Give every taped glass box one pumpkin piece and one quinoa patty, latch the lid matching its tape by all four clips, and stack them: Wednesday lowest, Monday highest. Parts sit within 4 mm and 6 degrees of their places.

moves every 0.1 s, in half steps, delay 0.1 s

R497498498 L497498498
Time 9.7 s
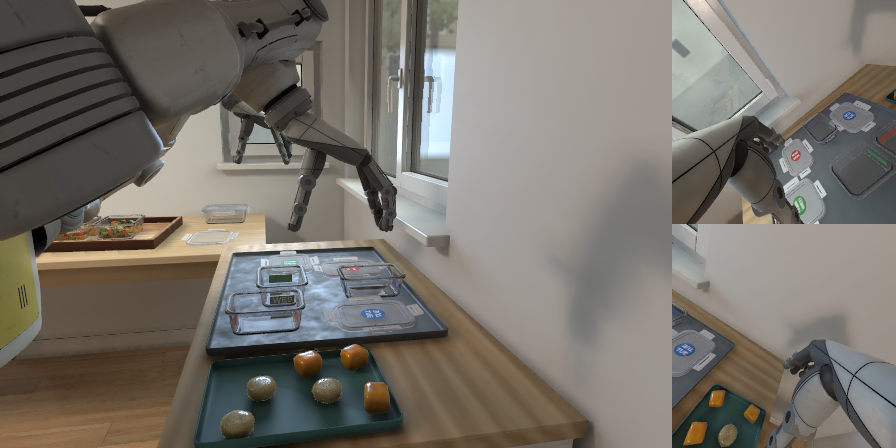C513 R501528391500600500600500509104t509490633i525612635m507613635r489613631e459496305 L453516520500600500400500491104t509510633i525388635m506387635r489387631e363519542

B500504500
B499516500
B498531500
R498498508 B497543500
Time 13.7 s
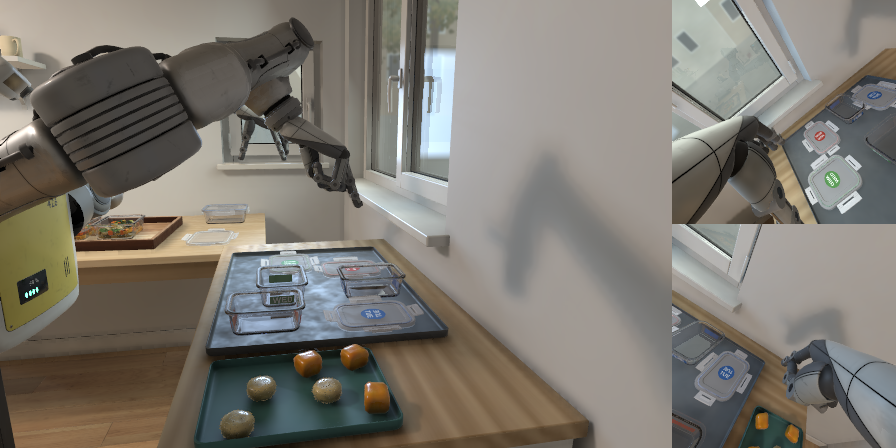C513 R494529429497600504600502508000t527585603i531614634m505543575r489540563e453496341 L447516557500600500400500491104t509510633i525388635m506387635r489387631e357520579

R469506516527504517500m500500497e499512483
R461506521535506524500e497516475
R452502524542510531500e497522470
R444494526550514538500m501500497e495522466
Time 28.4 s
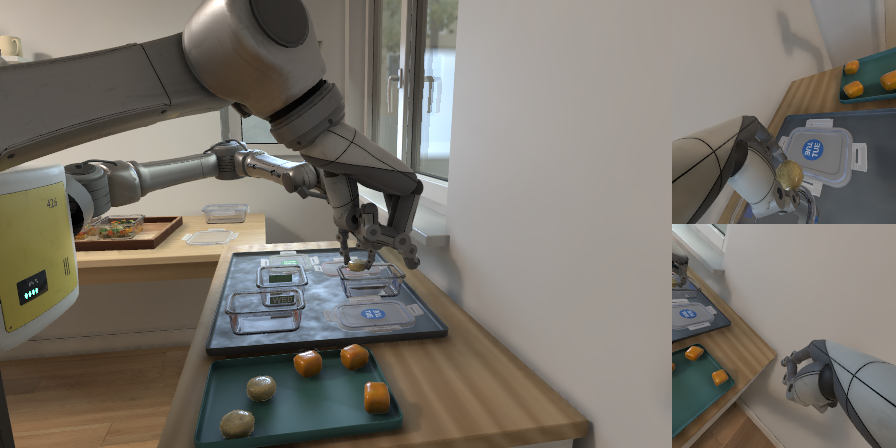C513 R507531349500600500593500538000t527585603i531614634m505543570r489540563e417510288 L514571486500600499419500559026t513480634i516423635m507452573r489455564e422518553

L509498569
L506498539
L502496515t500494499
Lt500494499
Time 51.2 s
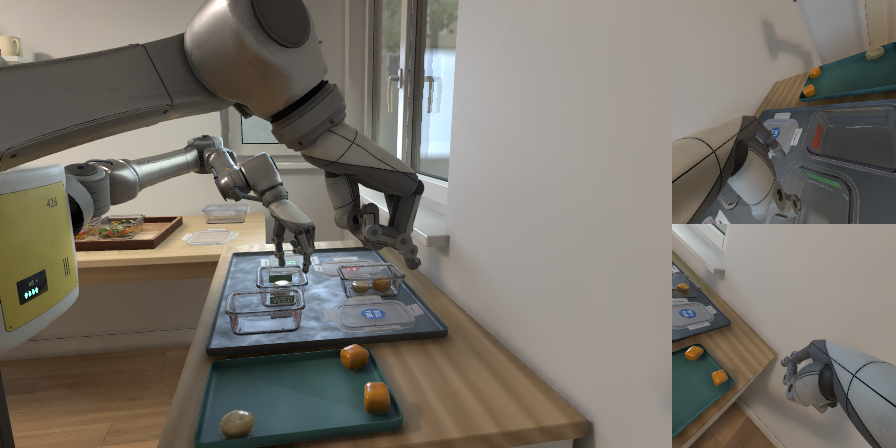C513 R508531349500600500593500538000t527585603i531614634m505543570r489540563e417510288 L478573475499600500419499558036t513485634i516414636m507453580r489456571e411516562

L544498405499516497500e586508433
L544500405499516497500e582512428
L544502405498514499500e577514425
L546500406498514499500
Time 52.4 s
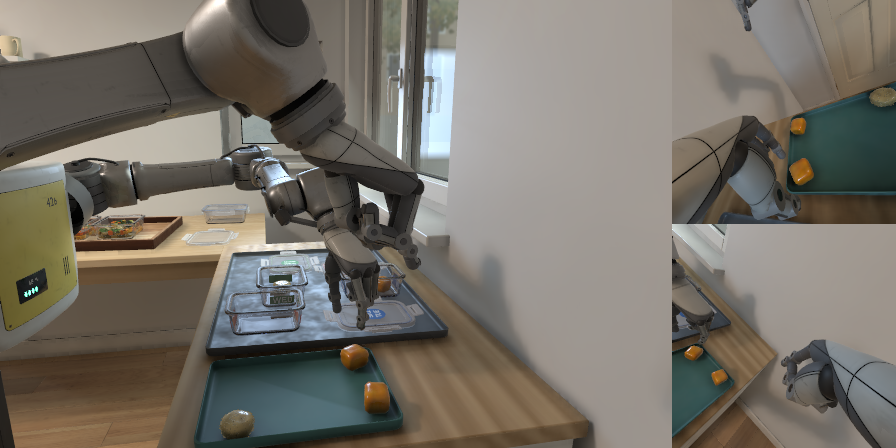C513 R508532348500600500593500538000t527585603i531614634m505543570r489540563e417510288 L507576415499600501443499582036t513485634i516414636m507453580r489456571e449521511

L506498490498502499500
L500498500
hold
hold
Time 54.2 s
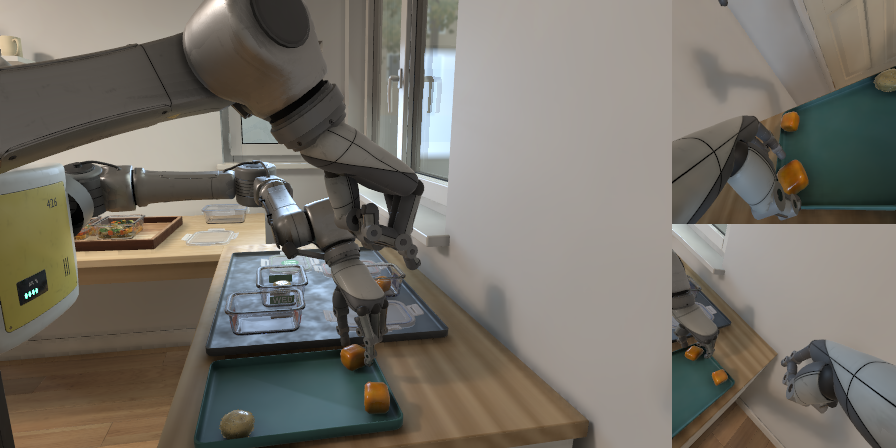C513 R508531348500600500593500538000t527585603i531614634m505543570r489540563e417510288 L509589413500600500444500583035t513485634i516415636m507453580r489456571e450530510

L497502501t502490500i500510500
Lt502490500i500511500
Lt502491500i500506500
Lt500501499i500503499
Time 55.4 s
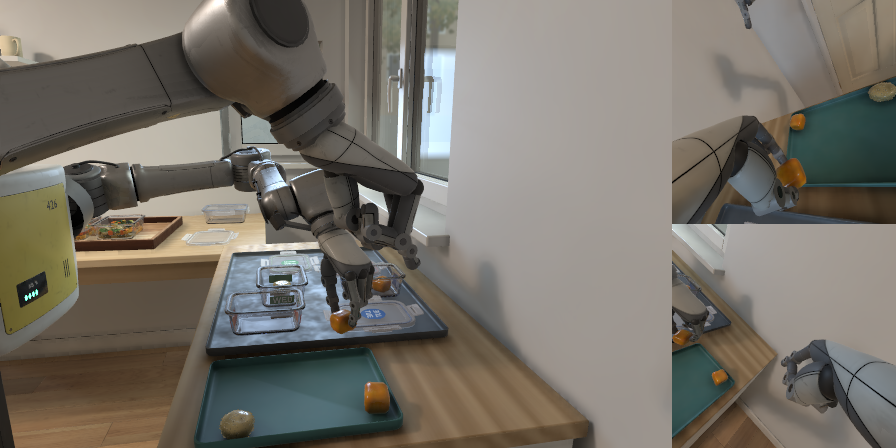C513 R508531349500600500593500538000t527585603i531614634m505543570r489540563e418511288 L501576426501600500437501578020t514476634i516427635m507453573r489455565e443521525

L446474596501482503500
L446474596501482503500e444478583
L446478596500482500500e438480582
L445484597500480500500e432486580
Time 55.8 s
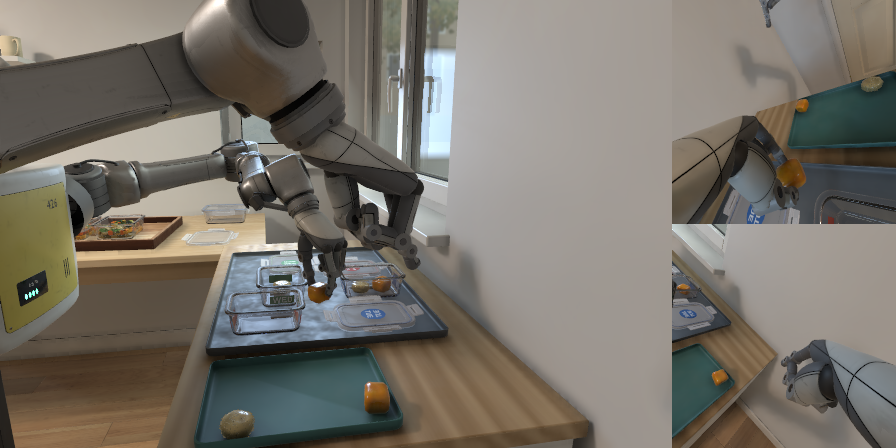C513 R508531348500600500593500538000t527585603i531614634m505543570r489540563e417510288 L490570446501600500427501568020t514476634i516427635m507453573r489455565e431516544

L445492597501480503500e429488574
L446496599501482503500e421486571
L446498599501482503500
L444500599501480503500
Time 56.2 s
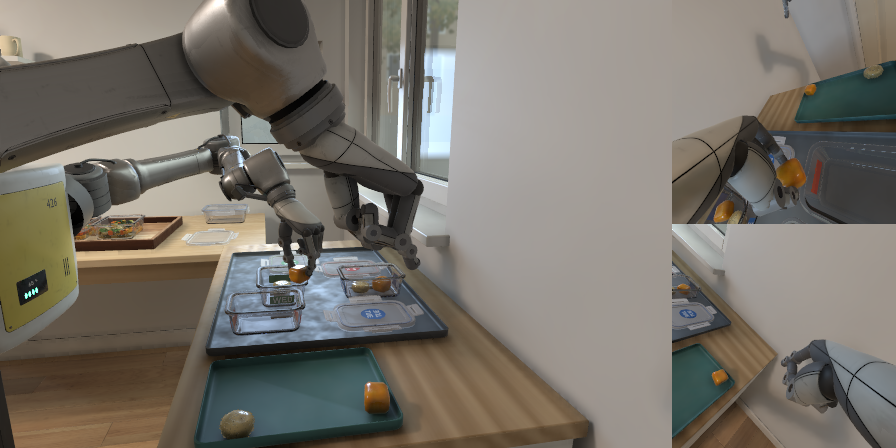C513 R508531349500600500593500538000t527585603i531614634m505543570r489540563e417510288 L480569464501600499419501559020t514476634i516427635m507453573r489455565e418514556

L447500594502482501500
L458500573502486501500t500495499i501505499m500499499
L472498549502490501500t500495499
L487500525t500495499
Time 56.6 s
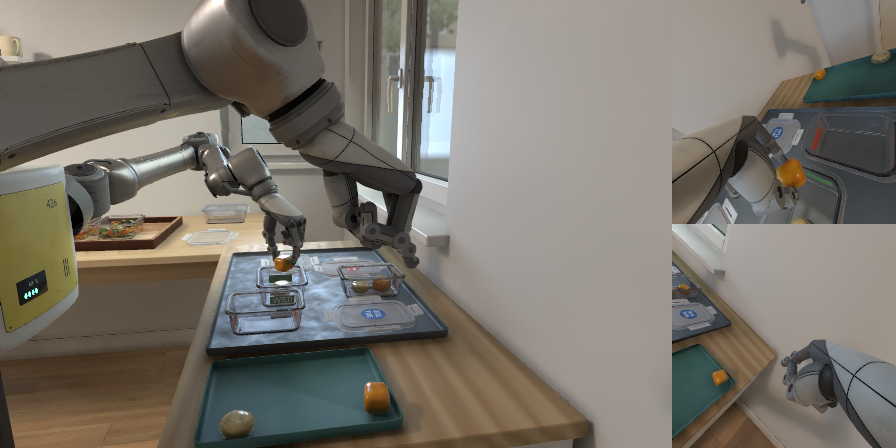C513 R507531349500600500593500538000t527585603i531614634m505543570r489540563e417510288 L470569482501600500412501548020t514476634i516427635m507452572r489455565e398512569

L495500509t499495499
Lt499495499
L497498501t499495499
Lt499495499
Lt499495499
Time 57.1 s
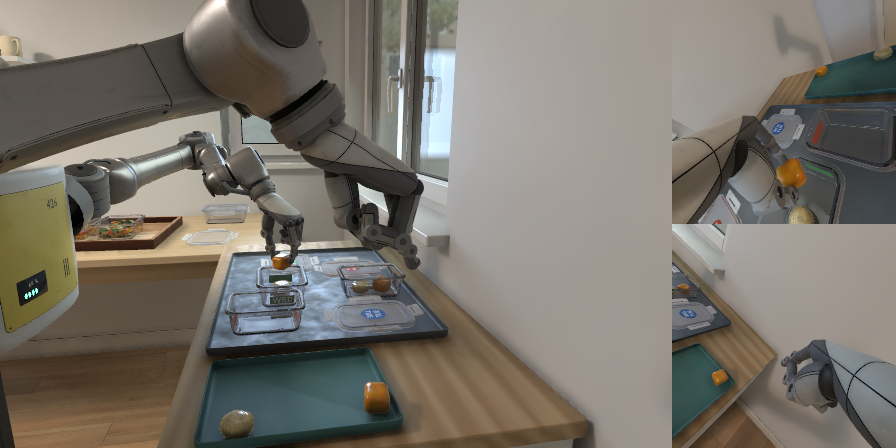C513 R508531349500600500593500538000t527585603i531614634m505543570r489540563e418510288 L470569483500600500412500548020t514476634i516427635m507452572r489455565e396512569

Lt499495499
Lt499495499
Lt499495499
L498498499t499495499
Lt499495499
L498498499t499495499
Lt499495499
Lt499495499
L497506501t499495499
L497522501t499496499
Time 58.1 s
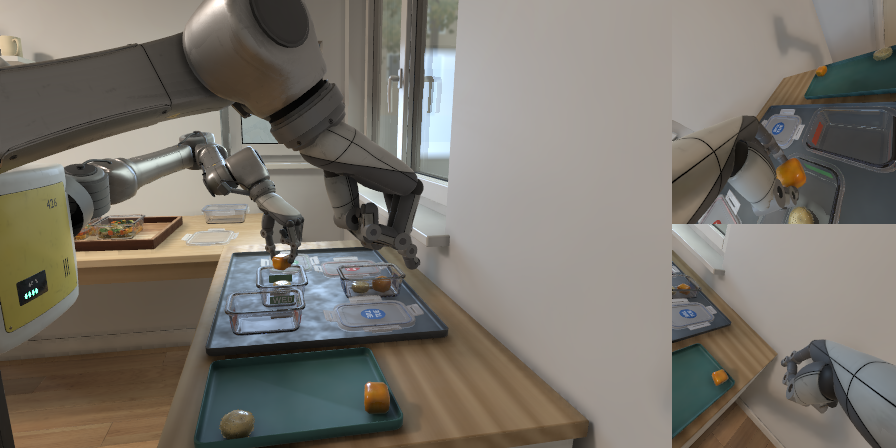C513 R508531349500600500593500538000t527585603i531614634m505543570r489540563e417510288 L470570483500600500412500548020t514476634i516427635m507452572r489455565e397512569

L497542501t499496499
L497562501499498502500t499495499
L497568501t499495499
L498560499t499495500
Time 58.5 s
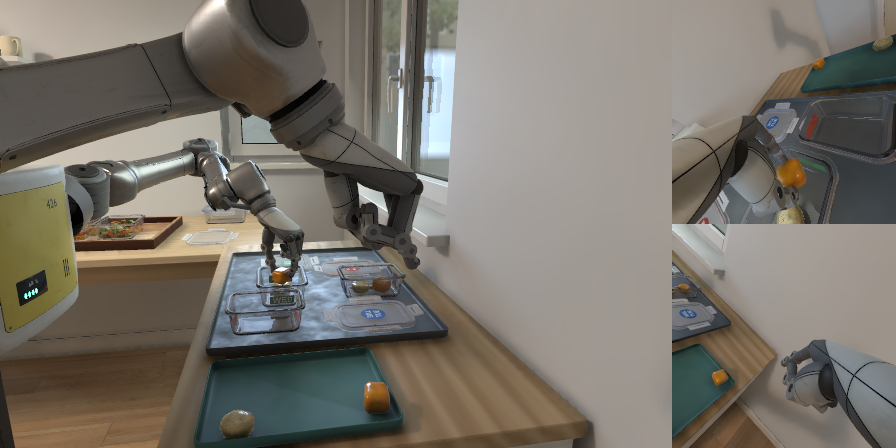C513 R508531349500600500593500538000t527585603i531614634m505543570r489540563e417510288 L470582483499600500412499547020t514476634i517427635m507452572r489455565e399520570

L497542501t499495500e506522501
L496522500t499495499
L498510499t499497500i500503500
L498506499t500500499i500501500
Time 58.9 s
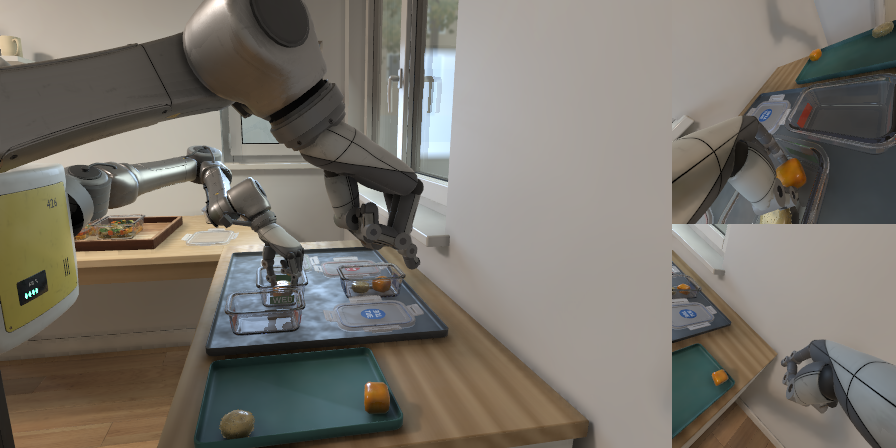C513 R507531349500600500593500538000t527585603i531614634m505543570r489540563e417510288 L469588483500600500412500547020t514476634i516427635m507452572r489455565e400523570

Lt500501500i500499500
hold
Lt500501500i500499500
Lt500501500i500499500
Lt499505500i500495500
L497496501i500493500m500501504r500501503
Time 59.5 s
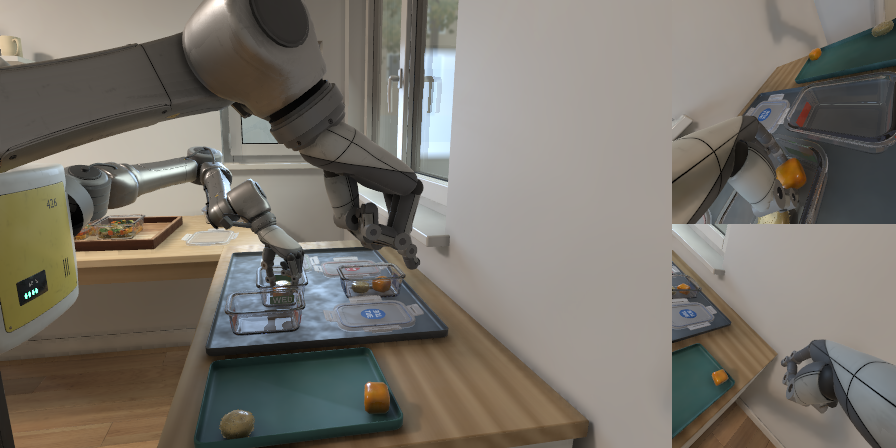C513 R508531349500600500593500538000t527585603i531614634m505543570r489540563e417510288 L469589483500600500412500547025t514479634i516424636m507452572r489455565e400523570

L497480501t500503500m500501506r500501505
L498460499t500499500i500497500m499500506r500501505
L499438494
L498428487500504500500t500501500i500498500m500500502r500500502
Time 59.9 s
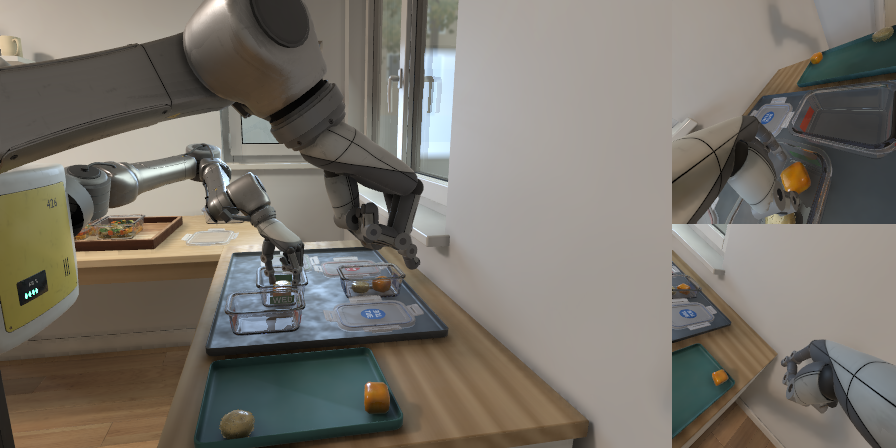C513 R508531349500600500593500538000t527585603i531614634m505543570r489540563e417510288 L469581483500600500412500547029t513481634i516418636m506453579r489457570e399519569

L499442460500510500500t499504500i500495500
L498466431500516500500t499507500i500493500
L497486406500520500500t499505500e574498456
L496494392500524500500
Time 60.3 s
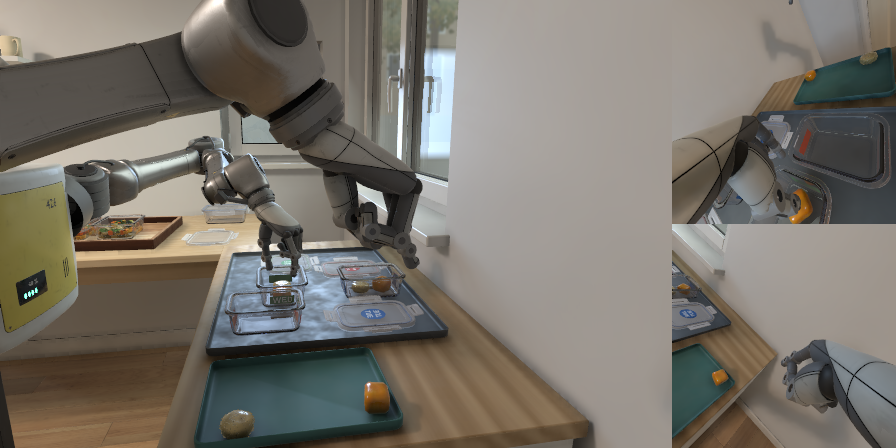C513 R508531349500600500593500538000t527585603i531614634m505543570r489540563e418510288 L469573469500600500417500556038t512487634i516411636m507453580r489456571e408515564

L496498387500526500500
L495498386498526499500
L495500386498524499500
L496500387498524499500
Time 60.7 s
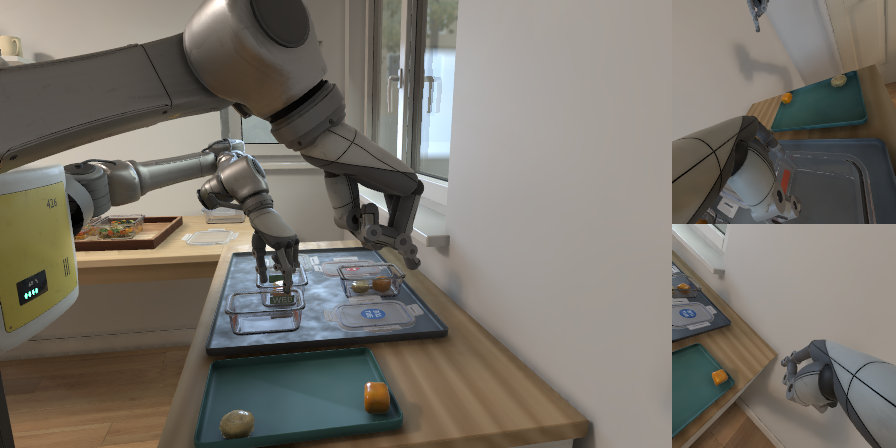C513 R508531349500600500593500538000t527585603i531614634m505543570r489540563e417510288 L469573445500600500429499571039t512487634i516411636m507453580r489456571e427518549

L497502390498524499500e570508414
L495504389498524499500e563504412
L495506389498526499500
L495506389498526499500
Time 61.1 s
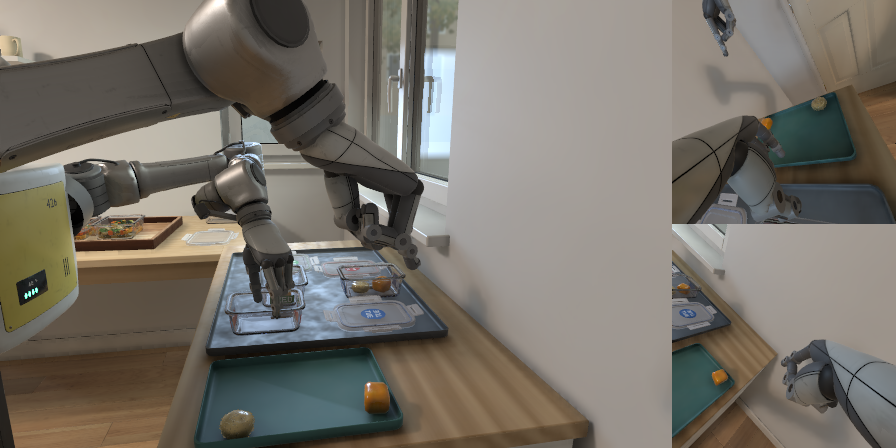C513 R508531348500600500593500538000t527585603i531614634m505543570r489540563e417510288 L468574420500600501444499583039t512487634i516411636m507453580r489456571e441519529

L497506390498524499500
L497506390498524499500
L495508389498524499500
L497508390497524498500e526506396
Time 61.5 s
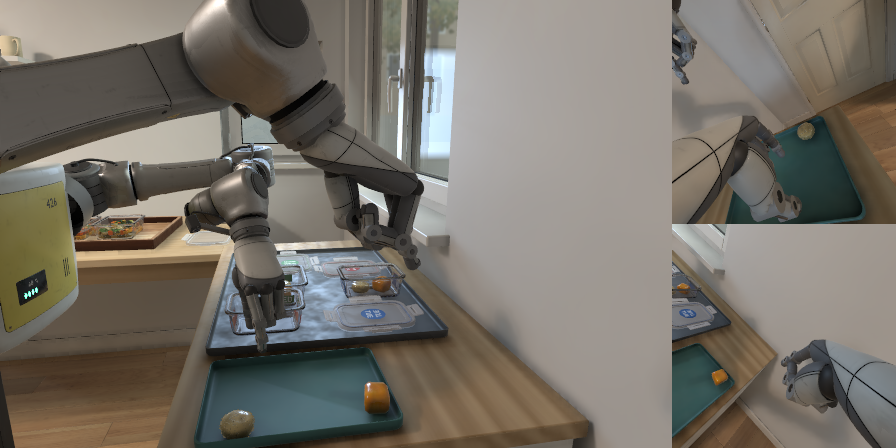C513 R508531348500600500593500538000t527585603i531614634m505543570r489540563e417510288 L468576396499600501460499592039t512487634i516411636m507453580r489456571e450520507

L497506390497524498500
L497506397498524499500
L499504422498518499500
L500502451497510498500
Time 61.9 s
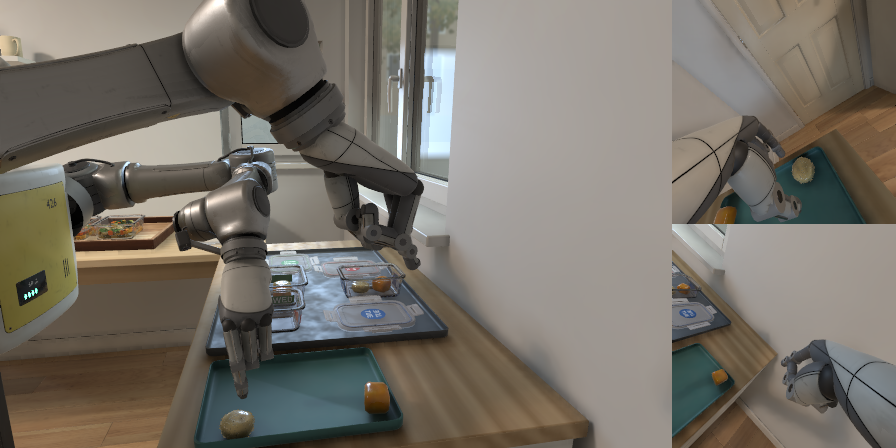C513 R508531348500600500593500538000t527585603i531614634m505543570r489540563e418510288 L467578374500600501476499597039t512487634i516411636m507453580r489456571e453521487

L499498478497504498500
L499498494498502499500
hold
hold
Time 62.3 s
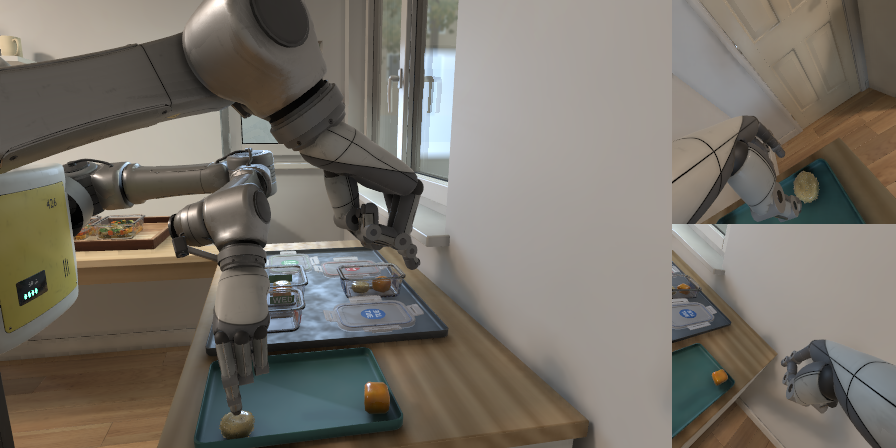C513 R508531349500600500593500538000t527585603i531614634m505543570r489540563e418510288 L468578371500600500478500598039t512487634i516411636m507453580r489456571e453521484

hold
hold
L498496503
L497496505
hold
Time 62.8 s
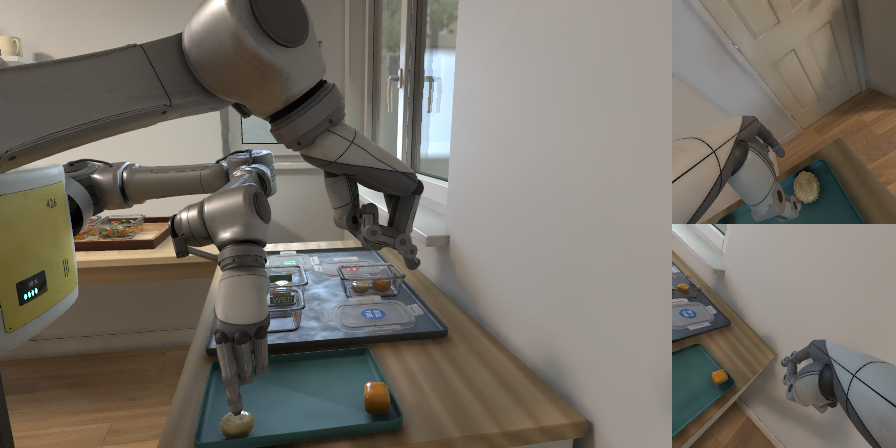C513 R508531348500600500593500538000t527585603i531614634m505543570r489540563e418510288 L468578371500600500478500598039t512487634i516411636m507453580r489456571e453521484

hold
L499502502
L499516502
L497532501
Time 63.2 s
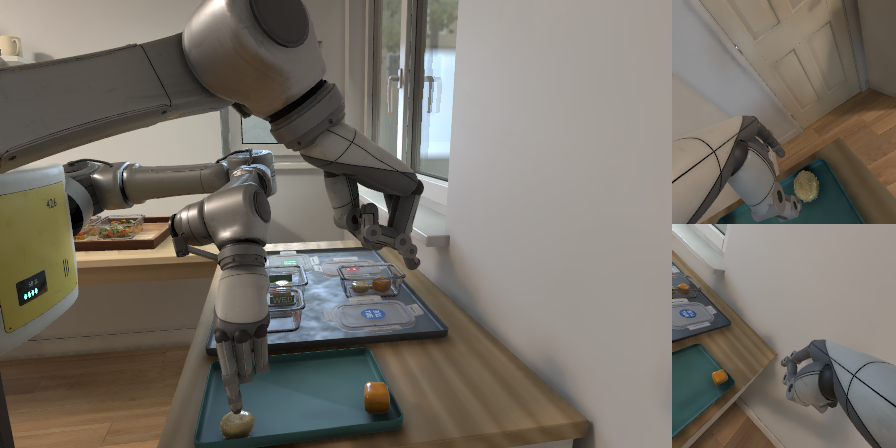C513 R508531348500600500593500538000t527585603i531614634m505543570r489540563e418510288 L468579371500600500478500598039t512487634i516411636m507453580r489456571e453522484

L496548502
L496554502
L497542501e502528497
L499524502t501497500i500501500e502514497
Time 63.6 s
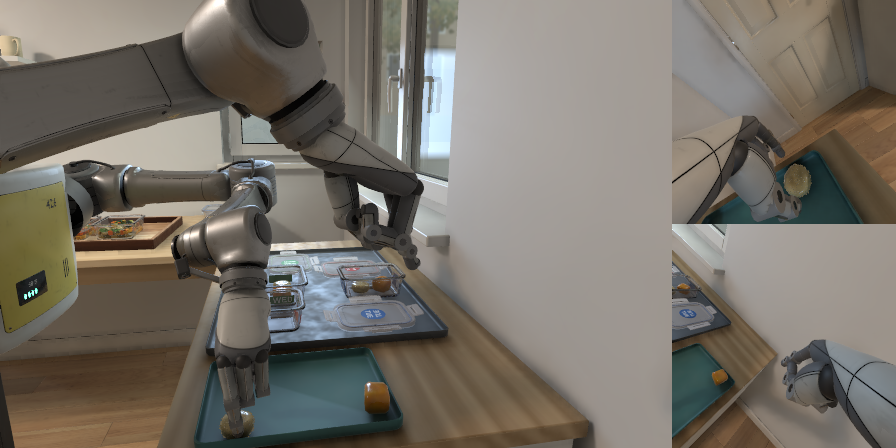C513 R508531349500600500593500538000t527585603i531614634m505543570r489540563e418510288 L468589371500600500478500598039t512487634i516411636m507453580r489456571e453529484

L498510503t501494500i500505500e501508498
L496506502t502491500i500508500e502506497
Lt502491500i500510500
Lt501492500i500500499
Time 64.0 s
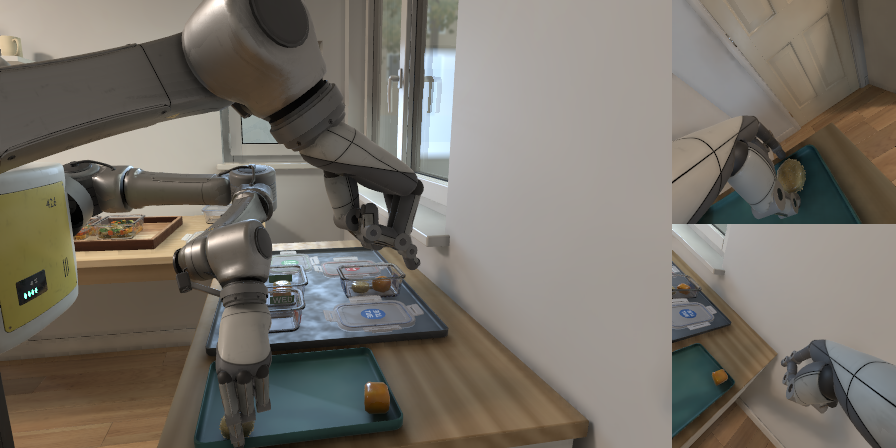C513 R508531348500600500593500538000t527585603i531614634m505543570r489540563e417510288 L467592371500600500478500598030t513481634i516416636m507453580r489456571e453530484

Lt499502500i500503500
Lt499500499i500506499m500500497r500500497
Lt500498499i501509499
Li501508499m500500496r500500497
